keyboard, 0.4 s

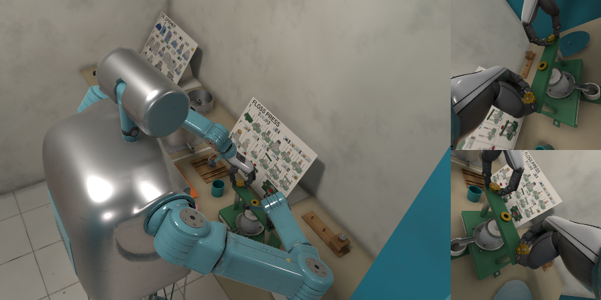R 259 1065 818, 0 100 0, 41 0 91, 23, tips 15 26 124, 24 62 125, 6 65 125. L 158 1065 976, 0 100 0, -99 0 12, 23, tips 16 -27 124, 24 -66 125, 6 -65 125. Base. Camera 1264, 7 68 73, 100 -10 0

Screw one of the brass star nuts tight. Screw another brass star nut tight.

R> e23 x16 thumb 1 3 -2 index 0 -1 0 middle 0 -2 -2 L> e23 x15
